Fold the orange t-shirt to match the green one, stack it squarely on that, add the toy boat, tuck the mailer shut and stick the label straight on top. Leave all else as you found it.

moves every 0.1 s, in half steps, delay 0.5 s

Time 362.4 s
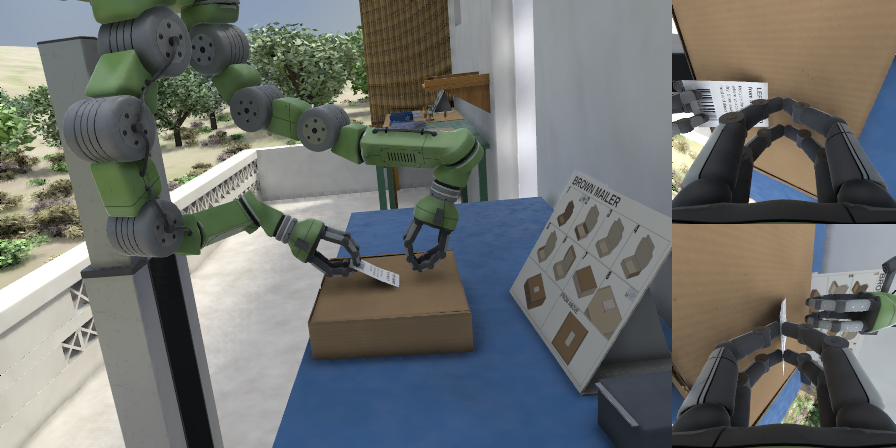C515 R499601546585552492552415494000t518492645i518504644m482504644r482493644e414554483 L533605544460591504591540491000t518504646i518493647m482495646r482506646e490531573

R504494500 L512470508513470499500t500502500m500497500r500503500
R504496500 L510480502514468498500
R506496499 L505492496514466498500r500499500
R507494501 L503500492514466496500t500499500
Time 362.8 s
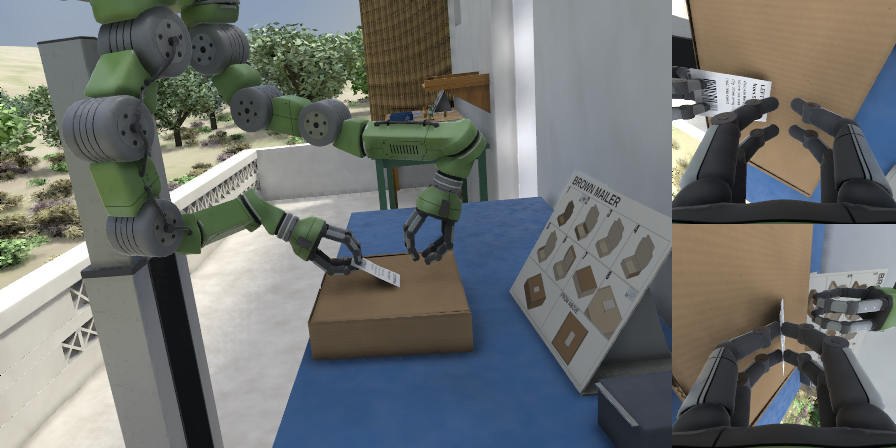C515 R500600546585552492552415494000t518492645i518503643m482504644r482493644e413554483 L535600546461592503592539509018t518517647i518483647m482484647r482516646e491528574

R505494502 L502500490514466496500i500501500m500501500
R505494502 L502500490514466496500e502500495
R504494500499500498500 L502498490514466496500e500506496
R506494499e499496503 L501498493514464498500e500504496
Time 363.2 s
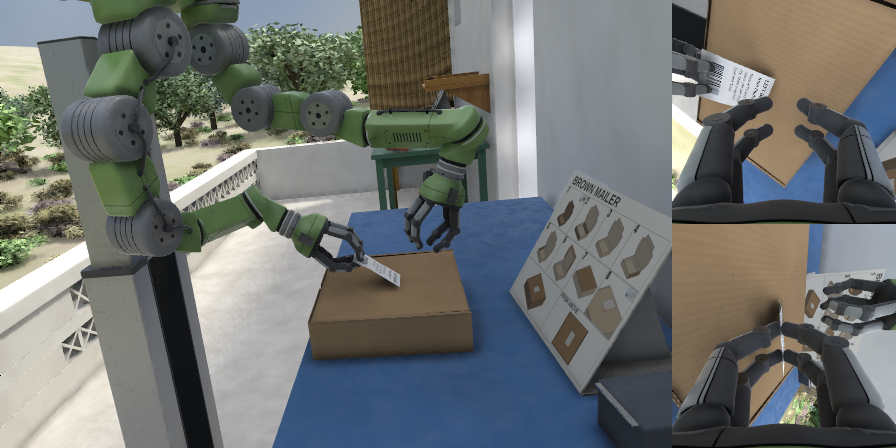C515 R501599546585552492552415494000t518492645i518503643m482504644r482493644e413554484 L538594547462592504588535533026t518521646i518479647m482479647r482521647e492523574

R506494499 L503498492514464498500
R504496500 L503500492514466496500
R504496500499500498500 L501502493514466496500e498502496
R509496500 L498500496512466497500
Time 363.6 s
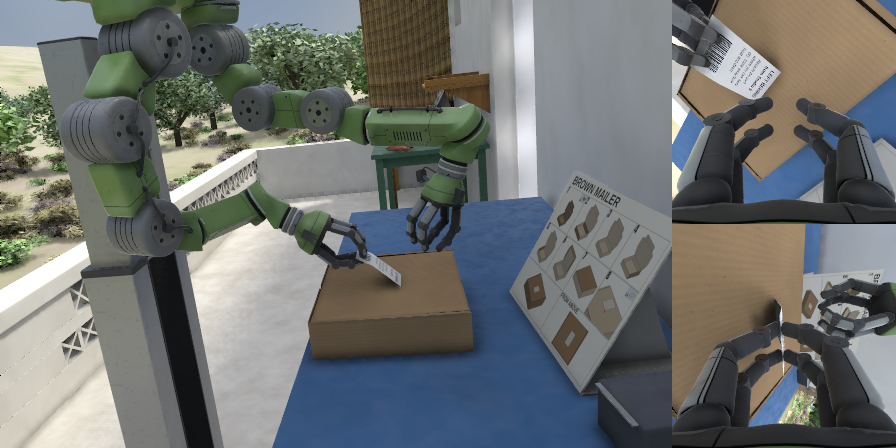C515 R503597546585552492552415494000t518492645i518503643m482504644r482493644e413554484 L539594544463593503577528557025t518521646i518480647m482480647r482520646e493521573

R513500499 L496504500512466497500
R515500500m500486493r500511495 L495504502512468497500
R513502501499500498500 L494506505513468499500
R513500501 L494506505513468499500e493508503
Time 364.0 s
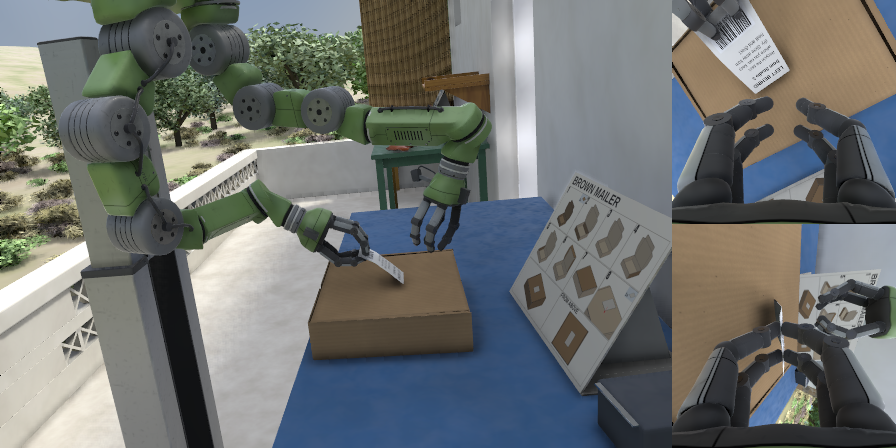C515 R504596546585552491552414495000t518492645i518503643m482504644r482493644e413554485 L540594543464593504560520578024t518521646i518480647m482480647r482520646e493521572

R514500498501500497500e499496507 L493506503512466497500e491518504
R515500500 L493506503512466497500e491514504
R511502500 L495506502510470498500
R507502501 L495506502506482499500
